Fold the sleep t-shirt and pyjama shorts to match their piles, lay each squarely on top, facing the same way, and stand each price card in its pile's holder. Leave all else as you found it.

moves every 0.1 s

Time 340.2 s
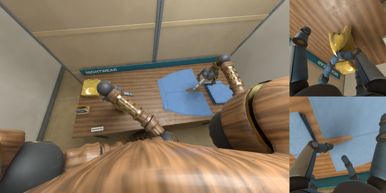C563 R639694389500600500437500578045t500467679i646500657m500532679r354500658e641627284 L444674339496596529514529405000t500512674i616500677m503493673r384500677e525628253

L499506499498500500500
L499506500498500499500
L499507501498500499500
L498508501498500500500
L498508501498500500500
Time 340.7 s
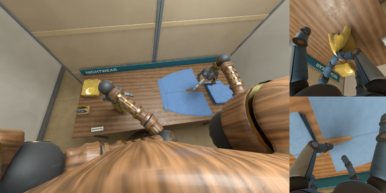C563 R639694389500600500437500578045t500467679i646500657m500532679r354500658e641627284 L444679339496597525514525404000t500512674i616500677m503493673r384500677e524629255

L499507501498500499500
L499507502498500499500
L498508503498500500500
L498509503498500500500
L498508504498500499500
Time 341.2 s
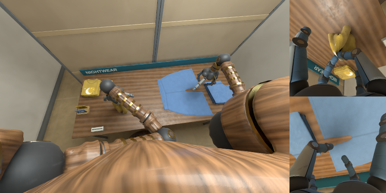C563 R639694389500600500437500578045t500467679i646500657m500532679r354500658e641627284 L444683341497598521515521403000t500512674i616500677m503493673r384500677e522630258

L498508506498500499500
L498508508498500500500
L498508510498500500500
L497507512498500500500
L497508514498500499500
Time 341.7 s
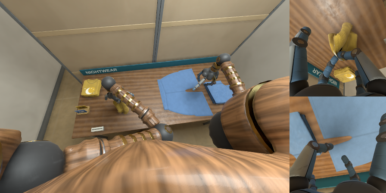C563 R639694389500600500437500578045t500467679i646500657m500532679r354500658e641627284 L443688347498599516515516402000t500512674i616500677m503493672r384500677e519631264

L496508516498500499500
L496508517498500500500
L496508518498500500500e494498520
L496509517498500499500
L497509517498500499500
